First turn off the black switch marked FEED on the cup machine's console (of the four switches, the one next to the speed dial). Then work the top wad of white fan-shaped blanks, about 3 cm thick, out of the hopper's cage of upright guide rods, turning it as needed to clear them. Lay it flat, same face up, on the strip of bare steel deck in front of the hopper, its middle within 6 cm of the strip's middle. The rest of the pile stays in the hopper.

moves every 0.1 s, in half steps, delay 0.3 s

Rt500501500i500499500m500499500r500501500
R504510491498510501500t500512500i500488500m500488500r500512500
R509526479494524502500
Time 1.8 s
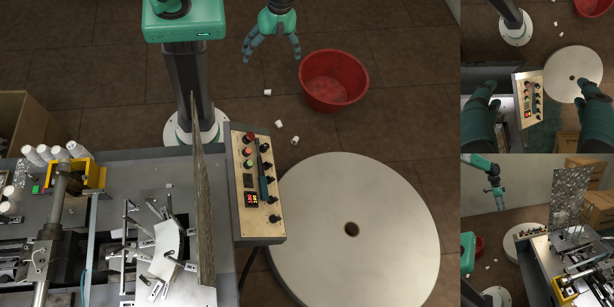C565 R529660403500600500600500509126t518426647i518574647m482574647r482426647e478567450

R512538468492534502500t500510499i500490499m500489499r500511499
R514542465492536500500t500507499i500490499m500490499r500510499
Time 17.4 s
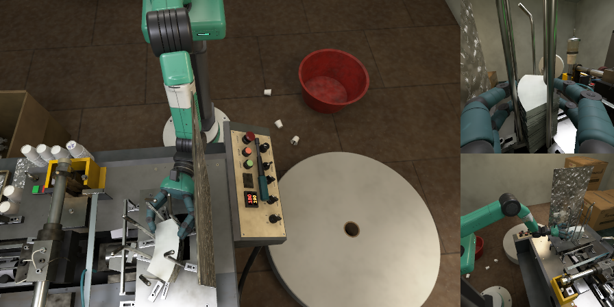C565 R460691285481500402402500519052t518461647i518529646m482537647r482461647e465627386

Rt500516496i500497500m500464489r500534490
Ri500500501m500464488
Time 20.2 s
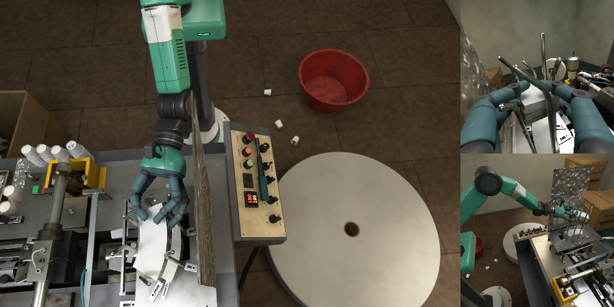C565 R460653284484518403402512519012t518482643i518509641m482535647r482463646e461594403

R495482503497504497500i500500499m500472492
R495470503497504497500
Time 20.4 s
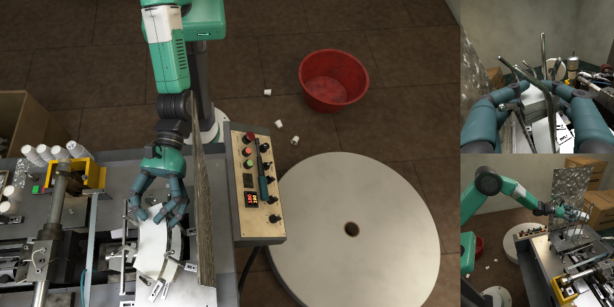C565 R460653284484518403402512519012t518481643i518510641m482535647r482463646e461594403

R496456501497504497500
R498454501499502496500t500501500i500499500m500471491r500530492
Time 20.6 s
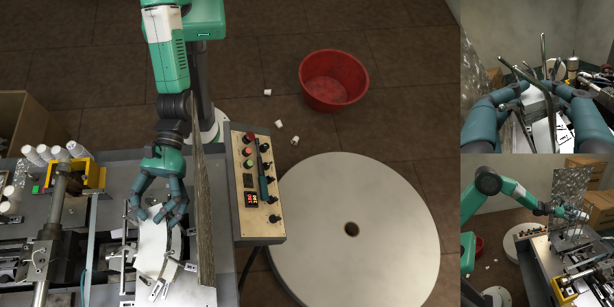C565 R460653284484518403403512519012t518481643i518510641m482535647r482463646e461594403

R500460500501502498500i500498500m500471491r500531492
R499474496504500499500
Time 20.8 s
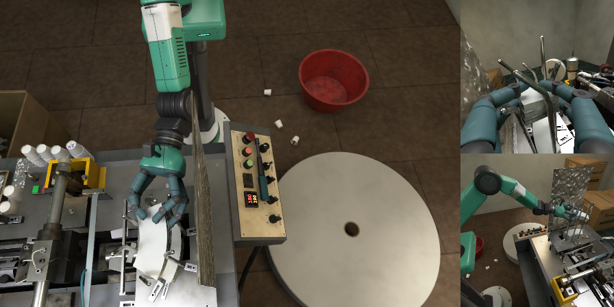C565 R460651284483518403403513519012t518481643i518509640m482535647r482463646e461593404

R501474496504500499500i500499500
R501472498t500499500i500501500m500472492r500530492
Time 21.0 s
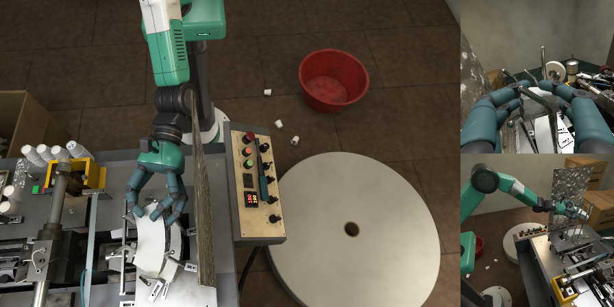C565 R460646284483518403403515520011t518482643i518509640m482534647r482463646e461591406

R501470498i500502501m500474493r500529493
R501466498t500498500i500503501m500475493r500528493
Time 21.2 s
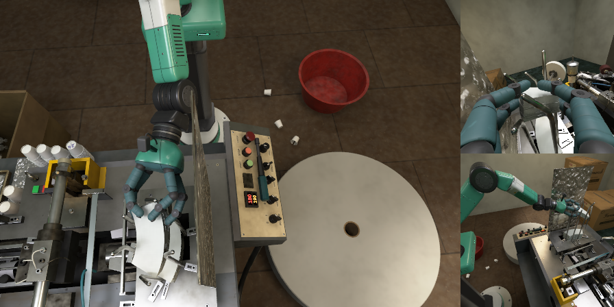C565 R460644283483520403403515520009t518482643i518508640m482534646r482463646e460590407

R500464500
R499456502496500501500i500501500
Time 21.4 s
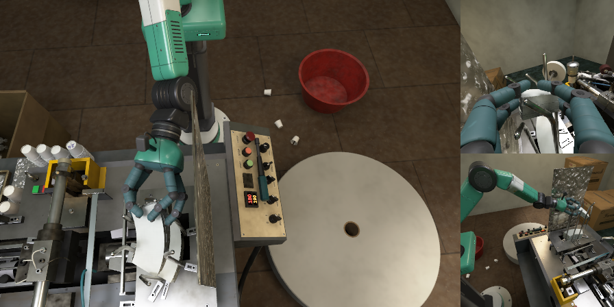C565 R460641283483521404403515520010t518482643i518508640m482534646r482462646e460589408

R499446504490502503500t500503499i500497498m500472491r500532490
R498436507487502505500t500504499i500495498m500471490r500534490
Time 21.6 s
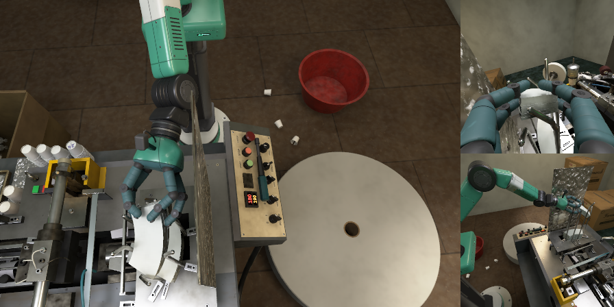C565 R461639282483521404403515520013t518481643i518510641m482533646r482462647e460589408

R498432509484502508500m500470490
R498424507480504509500t500501500i500498500m500471491r500533491
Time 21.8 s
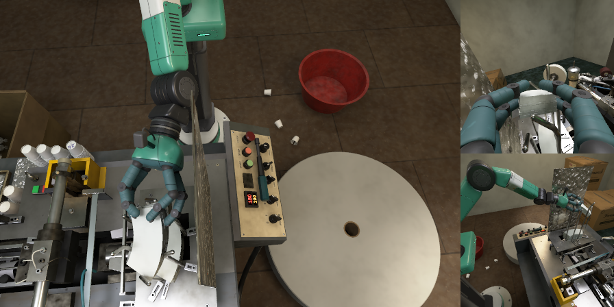C565 R461635282483519403403515520014t518480643i518510641m482533646r482462646e460588409

R496416509478506512500t500495502i500507503m500478494r500526494
R496410516477504514500m500479494r500525494
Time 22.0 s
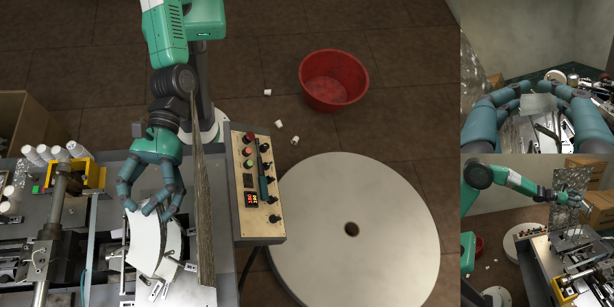C565 R461627283482514403403515519008t518483642i518507639m482533646r482462646e460586410

R494418518479504514500
R493448512486504510500t500501499i500501500m500478494r500526494
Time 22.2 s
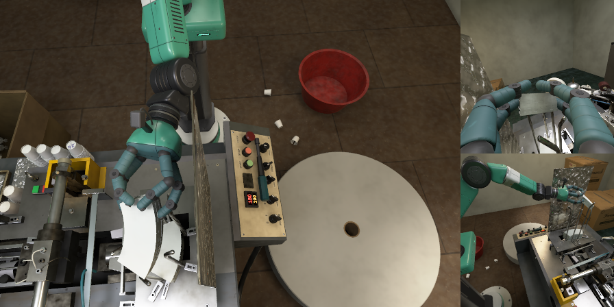C565 R461620283481506402403513519007t518483642i518506639m482533646r482462646e460585412

R501480504t500505498i500494497m500472491r500532492
Rt500506498i500492497m500470491r500533491
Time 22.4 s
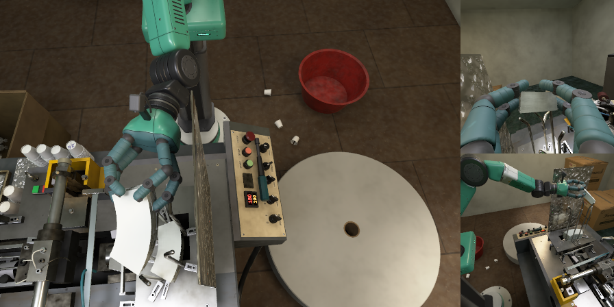C565 R461610284480497402402510519017t518479644i518512641m482533646r482463646e461583414

Rm500469490r500533490
R496498507501502502500t500501500i500498500m500470491r500532491
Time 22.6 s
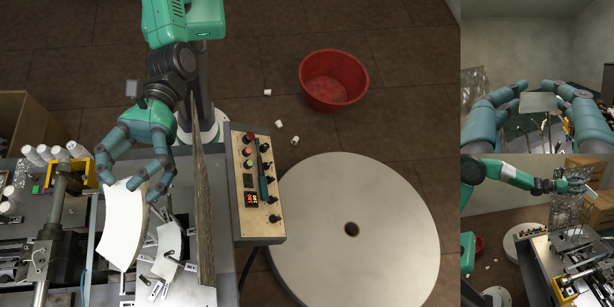C565 R460606286479493402402508520017t518479643i518512641m482533646r482463646e460582416

R489492536502512508500t500499500i500503501m500473492r500529492
R480486567504522514500t500497501i500505502m500475493r500527493
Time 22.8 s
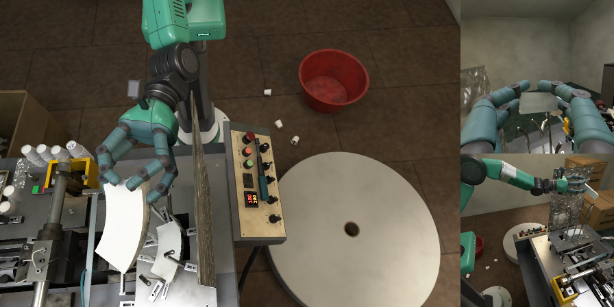C565 R461605285479493402402508520009t518482642i518507639m482534646r482464646e460582416

R472488590503530512500t500497501i500506502m500476494r500526494
R467498594503532505500m500477494
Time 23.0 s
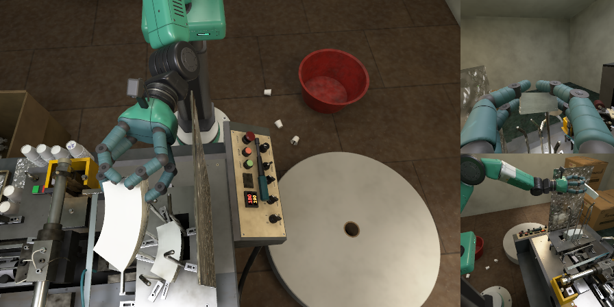C565 R460605287478493403403507522007t518482643i518506639m482534646r482464646e460582416

R467518585504534499500t500501500i500501500m500474493r500528493
R472536576503534497500t500504498i500495498m500471491r500531491
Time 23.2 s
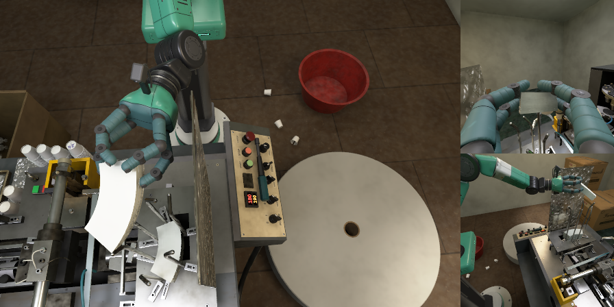C565 R457604295469493405405502531012t518481643i518509640m482534646r482463646e461578421

R480562559505534495500t500505498i500494497m500469490r500532491
R487584545507534494500i500495498
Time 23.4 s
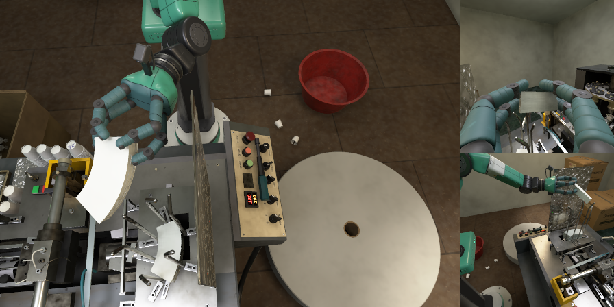C565 R453604305459494409409500541016t518479644i518512641m482534646r482463646e462575426

R490598534506534492500t500501500i500499500
R492600531506534492500t500499501i500502502m500472492r500530492
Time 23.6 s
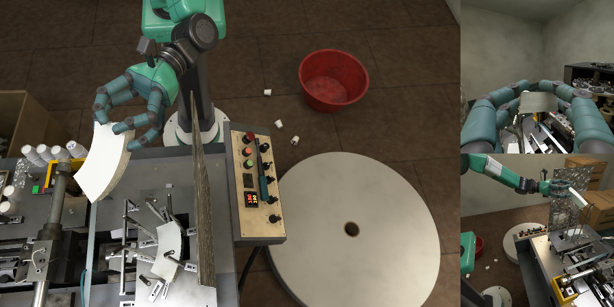C565 R450608313448496415414501552012t518481643i518509640m482534646r482464646e463573429

R492602531506534492500t500498501i500504502m500474493r500528493
R492602531506534492500t500498500i500504501m500475493r500527493
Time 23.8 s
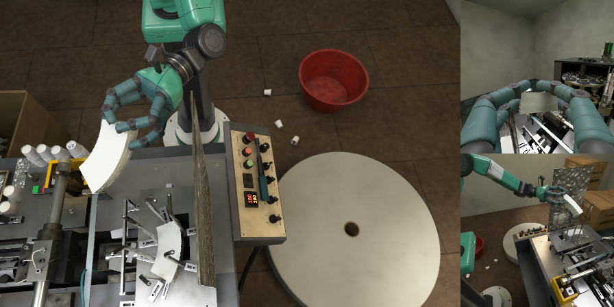C565 R449618317438499421421501562008t519482642i518506639m482534646r482464646e466575426

R491602529507534494500t500498501i500504501m500476494r500526494
R491600529507534494500r500525494
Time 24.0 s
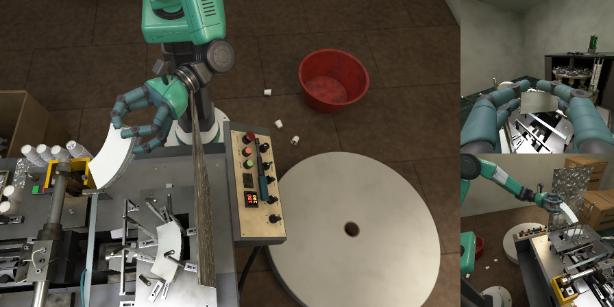C565 R448629321429503429429502571010t519481643i518507640m482534646r482464646e470579422

R491598529504532493500t500503499i500497499m500471491r500530492
R491600529504532493500t500505498i500494498m500470491r500532491
